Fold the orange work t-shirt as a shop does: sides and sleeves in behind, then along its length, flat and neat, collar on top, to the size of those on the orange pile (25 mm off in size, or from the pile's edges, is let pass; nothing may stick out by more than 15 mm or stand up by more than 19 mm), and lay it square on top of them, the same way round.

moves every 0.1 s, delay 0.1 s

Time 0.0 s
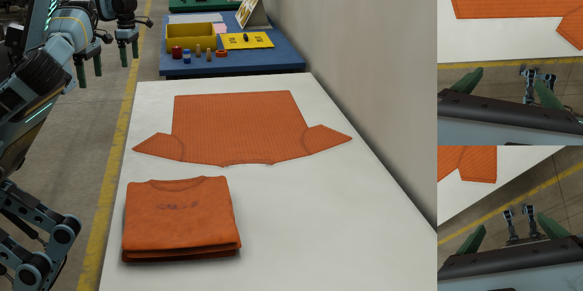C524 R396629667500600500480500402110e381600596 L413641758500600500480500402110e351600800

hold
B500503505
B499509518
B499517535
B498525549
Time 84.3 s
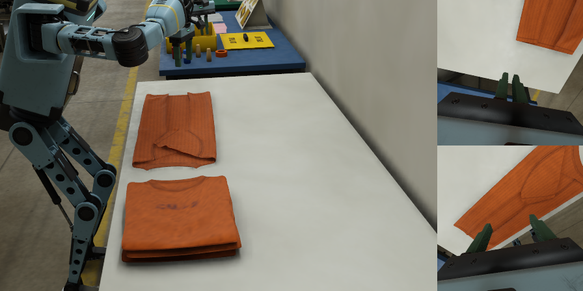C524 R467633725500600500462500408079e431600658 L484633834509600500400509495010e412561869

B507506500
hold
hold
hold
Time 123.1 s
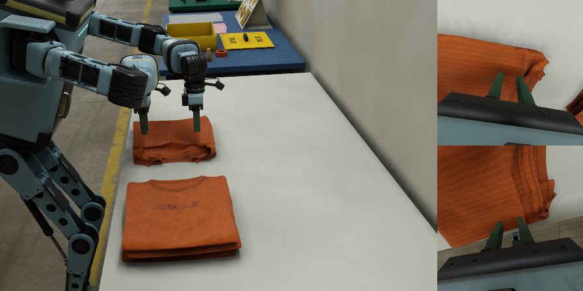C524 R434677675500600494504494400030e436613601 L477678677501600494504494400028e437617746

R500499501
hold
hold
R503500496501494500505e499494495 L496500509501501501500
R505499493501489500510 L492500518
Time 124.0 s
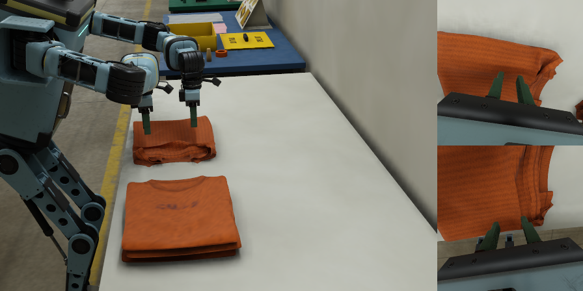C524 R436676672500600496523496403045e436610598 L474677686501600496503496400025e439616757

R508499493501486500500 L491501518502501500500
R508500494501486500505 L491501517502501501497
R508500494501486500500 L490502516
R508500495501487500505 L490502515501500500500
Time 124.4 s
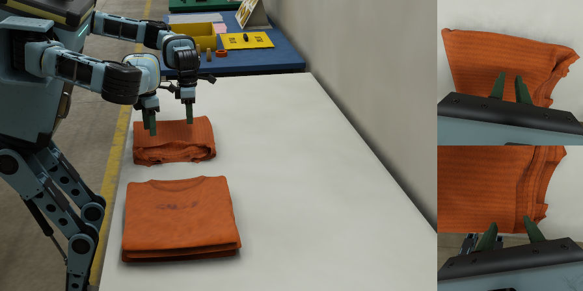C524 R439676669501600498543498410055e434609595 L470678694500600498502498400022e439617766

R509500497501487501500 L491502514501501500500
R509500498501486501505 L491502512501501500500
R510500498501485500500 L490503511501501500500
R510501498500485499505 L489503511
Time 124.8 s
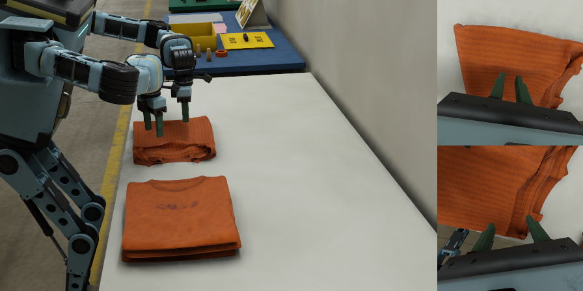C524 R443676668500600500560500420065e432608593 L466679700500600499501499400022e439618773

R511501499500485500500 L489503511501501501500
R512502500500485500505e502495502 L489504511
R512502500500484500500 L488505509500501500500
R512502499500484500505 L488506509
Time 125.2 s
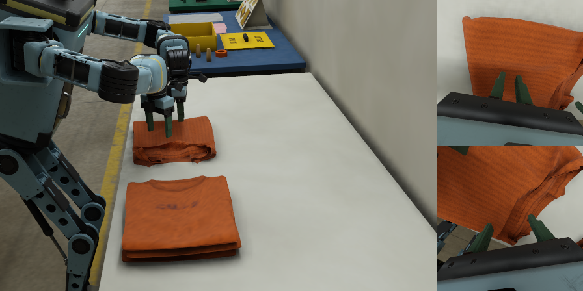C524 R447676667500600500577500436075e433607593 L461680705500600500500500400022e438619778

R512503499500485500500 L489507508500501500500e497501510
R512504500500485499505 L491507507
R511504500500485499500 L492507505500501500500
R509505500500485500505 L494509504
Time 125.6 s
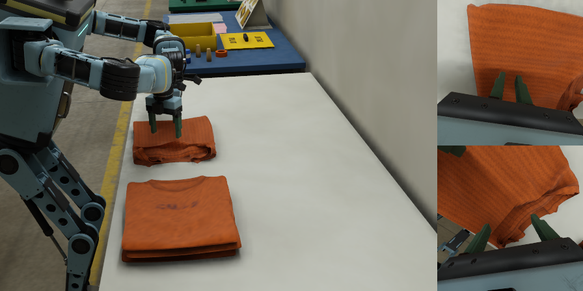C524 R453677667500600500590500456085e433606594 L457683708500600500499500400022e436620783

R508504500500485500500 L496509503500501500500
R507505501500485500503 L498510501
R506506501500486500500 L499512500
R504508501500487500500 L499513500
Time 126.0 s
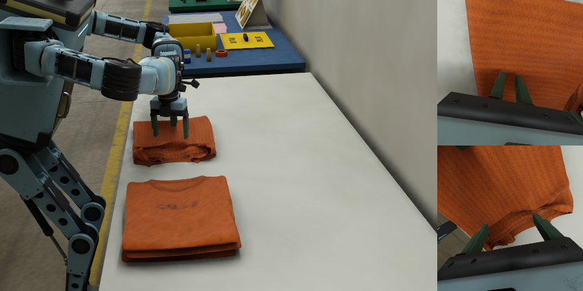C524 R456679667500600500597500477093e434607595 L455687710500600500497500400022e435622784

R503510501500488499500 L499514500
R502511502500489499500 L500514500
R501508502 L500509500
R500503501500498500503 L500503500500500500497
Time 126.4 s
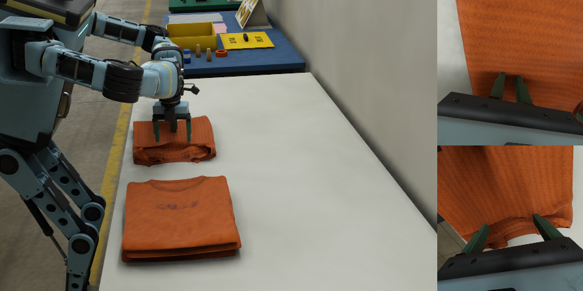C524 R458683667500600500600500496093e435609597 L455693710500600500497500400022e435625783

hold
hold
hold
hold
R500500507501500500500
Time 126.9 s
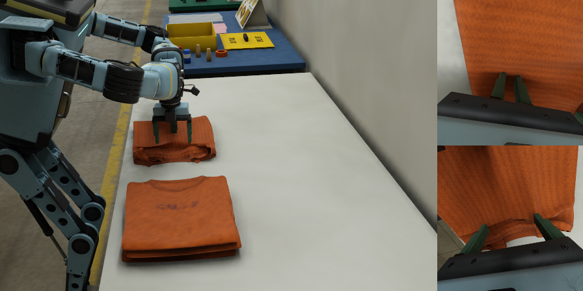C524 R458684667500600500600500498096e435609597 L455693710500600500497500400019e434626783

R499500513503500500500e504499507
R498501515504500501500
R498502512504500501500
R498505510503500500500
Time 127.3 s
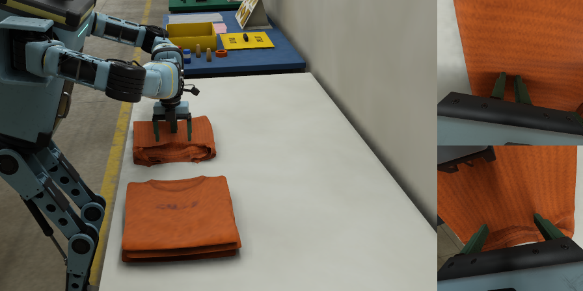C524 R457685672499600504600501498096e436609599 L455693710500600500497500400019e435626783

R499508508503500500500
R499512506504500500500
R500514503504500500500
R501511498
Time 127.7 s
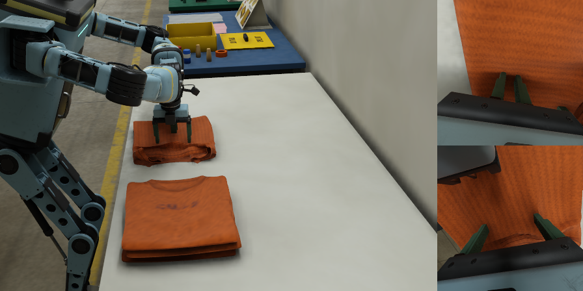C524 R457689676500600509600501498096e436612600 L455693710500600500497500400019e435626783

R501504495501500500500
R501501493501500500497
R501501491501500500490
R502501490501500500503
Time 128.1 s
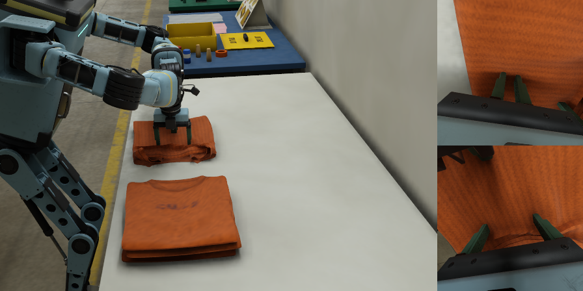C524 R457691673500599511600501498087e434614598 L455693710500600500497500400019e435626783

R502501490501500500500
R502500489501500500500
R502500487501500500500
R502501487501500500500
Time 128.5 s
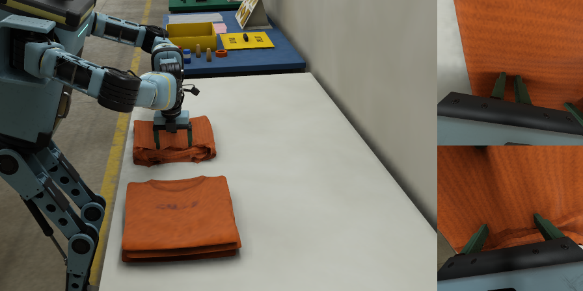C524 R458691669500599513600500498096e432613594 L455693710500600500497500400019e434626783

R502501486
R502501486
R503501485
R503501485
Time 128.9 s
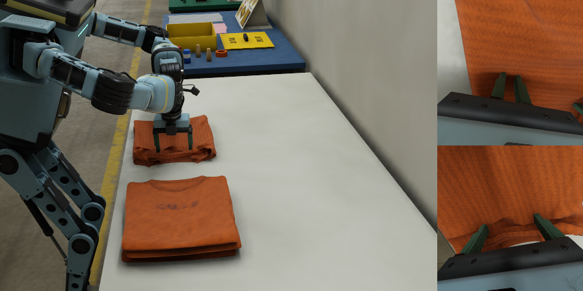C524 R458691663500599514600501498096e429613589 L455693710500600500497500400019e434626783

R503500484e494495490
R502500484e494494490
R502500484
R503500484
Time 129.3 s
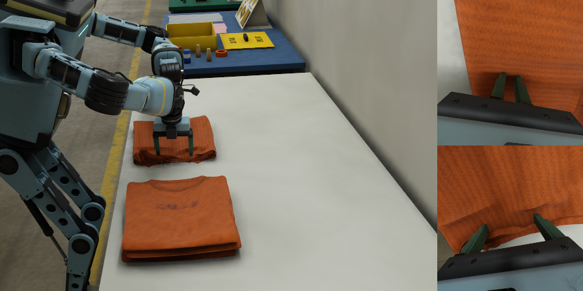C524 R459691656500599514600501498096e426611585 L455693710500600500497500400019e435626783

R504501483
R503501482
R503501483
R503501484
